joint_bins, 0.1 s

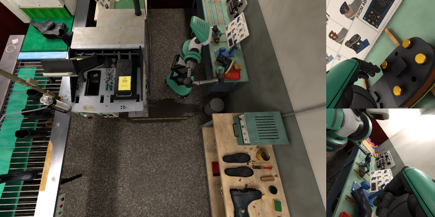R joints 79 89 -41 100 159 -96 -74, 339 -305 1224, 14 47 -87, -26 87 42, 0, tips 21 44 80, 18 48 125, 7 44 74, -10 40 66, -22 38 60. L joints -33 43 43 111 34 -59 3, 330 611 820, -10 32 -94, -95 -30 0, 96, tips 15 12 123, 21 -106 124, 4 -106 125, -12 -107 122, -28 -105 102. Torso joints 248. Base. Camera -19 -1226 2448, -7 26 -96, 96 29 1

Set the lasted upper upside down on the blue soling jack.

128 128 128 128 128 128 128 0 128 128 128 128 128 128 128 128 128 128 128 128 128 128 128 126 130 133 132 132 123 128 255 128 128 128 128 128 128 128 128 128 128 128 128 128 128 128 128 128 128 128
